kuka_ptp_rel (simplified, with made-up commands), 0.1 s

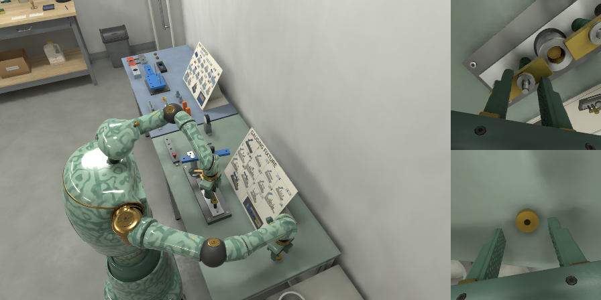R joints 106 48 -112 59 -105 93 -129, 594 -438 47, -1 0 -100, 94 34 -1, 52. L joints 119 -5 -110 85 137 -85 57, 439 -85 106, 0 -1 -100, 77 64 -1, 30. Torso joints 280. Base. Camera 182 -898 1252, 26 65 -71, 92 -39 -2

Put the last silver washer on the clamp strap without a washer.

R: PTP_REL {A1 -0.65, A2 -0.13, A3 0.17, A4 -0.20, A5 0.10, A6 -0.60, A7 0.23}
L: PTP_REL {A1 1.06, A2 0.13, A3 0.63, A4 -0.24, A5 1.44, A6 -1.11, A7 -0.01}
L: GRIP(35.4)
